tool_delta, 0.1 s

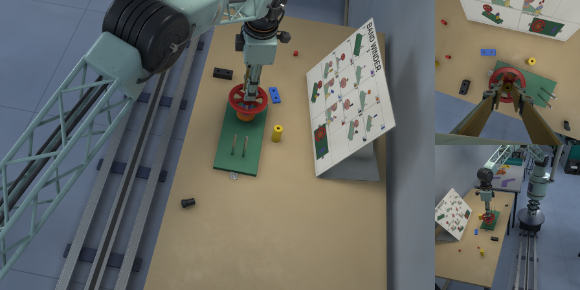R 177 1192 1085, 0 100 0, 4 0 -100, 27. Base. Camera 1331, 5 80 59, 100 -7 0

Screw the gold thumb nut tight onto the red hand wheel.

R500500502500500541473 B500500500
